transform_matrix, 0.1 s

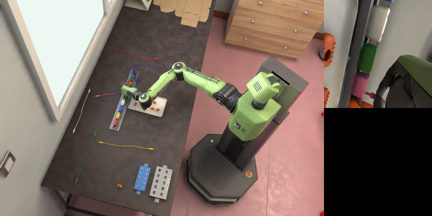R 325 -701 61, -63 -70 -33, 75 -67 1, 0, tips 17 38 106, 19 55 109, 6 45 63, -10 44 56. Base. Camera 1082 217 1669, -42 -34 -84, -72 69 7
matrix: 0.227 0.745 -0.627 0.325 0.246 -0.667 -0.704 -0.701 -0.942 0.006 -0.335 0.061; gripper: 0.000; thumb: 0.017 0.038 0.106; index: 0.019 0.055 0.109; middle: 0.006 0.045 0.063; ring: -0.010 0.044 0.056
base: 0.000 0.000 0.000

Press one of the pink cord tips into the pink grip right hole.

matrix: 0.223 0.757 -0.614 0.326 0.250 -0.654 -0.714 -0.700 -0.942 0.006 -0.335 0.057; thumb: 0.019 0.049 0.100; index: 0.021 0.045 0.103; middle: 0.006 0.044 0.063
base: 0.000 0.000 -0.001
